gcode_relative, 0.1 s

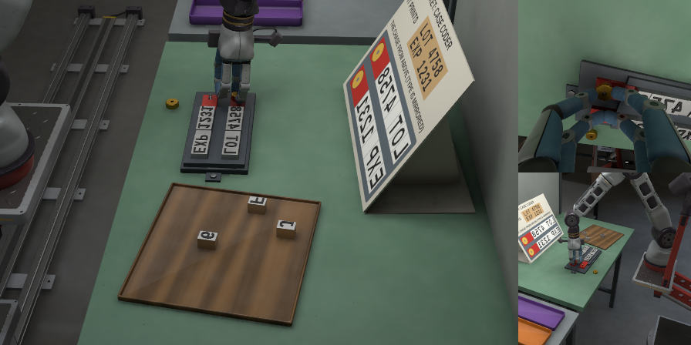R 722 232 40, -13 -3 -99, 24 -97 0, 18, tips 17 -17 146, 18 17 146, -18 4 141, -18 -5 141. Camera 857 -1201 927, -4 80 -60, 100 5 -1

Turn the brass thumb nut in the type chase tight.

G91 G1 X0.0 Y0.0 Z0.0 A0.0 B0.0 C2.0 S3.1
M100 (thumb) -1.0 -14.0 7.0
M100 (index) 0.0 20.0 12.0
M100 (middle) 0.0 12.0 8.0
M100 (ring) 0.0 -12.0 8.0
